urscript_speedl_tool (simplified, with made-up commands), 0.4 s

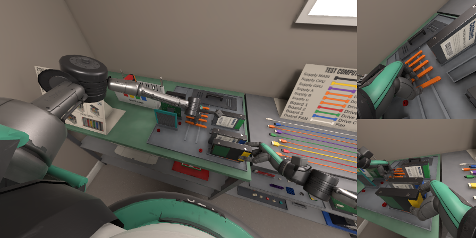R 268 491 215, -74 64 21, 29 2 96, 20, tips 15 28 124, 24 63 125, 6 63 125, -10 43 56, -22 42 51. L 93 511 416, 0 100 0, -28 0 -96, 8, tips 15 -30 125, 15 -64 126, 7 -43 74, -10 -40 66, -21 -39 59. Base. Head 17 49. Camera 561, -1 77 64, 100 1 0

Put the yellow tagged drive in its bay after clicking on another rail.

right: speedl(in_tool([0.000, 0.000, 0.000, 0.00, 0.00, 0.00]), a=5)
right: rq_move(242)
right: set_thumb([0.000, 0.000, 0.000])
right: set_index([0.000, 0.000, 0.000])
right: set_middle([0.000, 0.000, 0.000])
right: set_ring([0.000, 0.000, 0.000])
right: set_little([0.000, 0.000, 0.000])
left: speedl(in_tool([0.005, 0.011, 0.033, 0.00, 0.00, 0.15]), a=5)
left: rq_move(233)
left: set_thumb([0.000, 0.000, 0.000])
left: set_index([0.000, 0.000, 0.000])
left: set_middle([0.000, 0.000, 0.000])
left: set_ring([0.000, 0.000, 0.000])
left: set_little([0.000, 0.000, 0.000])
set_base([0.000, 0.000, 0.000])
set_head([0.00, 0.00])
